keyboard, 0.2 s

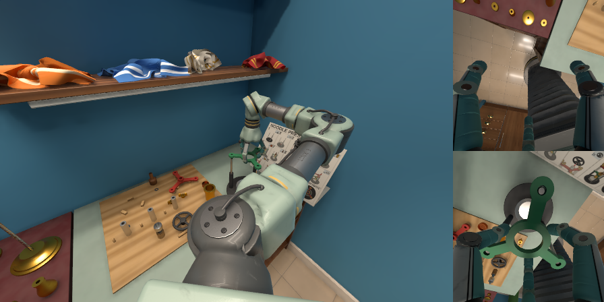R 105 407 603, 0 100 0, 55 0 -84, 69, tips 0 -43 146, 36 21 146, -37 22 146. L -423 307 -20, 0 100 0, 10 0 99, 142, tips 0 82 147, 71 -41 147, -71 -41 147. Base. Head -84 32. Camera 632, 0 53 85, 100 0 0

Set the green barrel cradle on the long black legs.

R> a1 f9 x15
